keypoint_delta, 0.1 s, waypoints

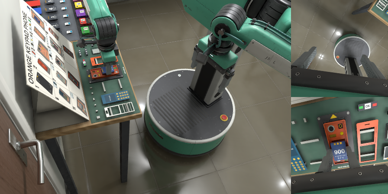R -98 858 766, 0 100 0, -30 0 96, 33. L 239 642 559, 0 100 0, -61 0 79, 110. Base. Camera 893, 6 81 59, 100 -7 0

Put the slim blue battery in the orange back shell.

R499504500500500503503501495 L500500500500500501500500501 B500500500
